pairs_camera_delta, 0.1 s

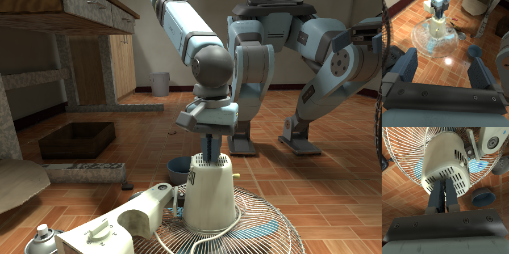R 43 54 479, 1 95 30, -94 -9 32, 7. L 414 -209 576, -85 50 -16, -35 -30 89, 94. Camera 471, -2 -95 -30

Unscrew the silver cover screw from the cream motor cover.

R: position x=+1 y=-1 z=+0 rotation rx=-0.5 ry=-24.3 rz=-7.7 grip=-7 | L: position x=+0 y=+0 z=+0
